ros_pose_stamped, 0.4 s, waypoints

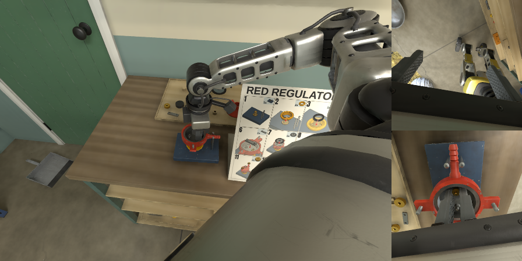R 361 -285 889, 0 0 -100, -82 57 0, 11. L 292 278 1247, 0 0 -100, 0 -100 0, 110. Base. Head -41 51. Camera 98 -50 1343, 48 -41 -77, -65 -76 0
right_pose: {position: {x: 0.3613, y: -0.2852, z: 0.8887}, orientation: {x: -0.464, y: 0.886, z: 0.001, w: 0.003}}
right_gripper: {position: 0.0113}
left_pose: {position: {x: 0.2924, y: 0.2780, z: 1.2472}, orientation: {x: -1.000, y: 0.000, z: 0.000, w: 0.000}}
left_gripper: {position: 0.1100}
base: {forward: 0.0000, left: 0.0000, turn_left: 0.000}
head: {pan: -0.708, tilt: 0.886}

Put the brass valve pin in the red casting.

right_pose: {position: {x: 0.3613, y: -0.2852, z: 0.8850}, orientation: {x: -0.464, y: 0.886, z: 0.001, w: 0.002}}
right_gripper: {position: 0.0001}
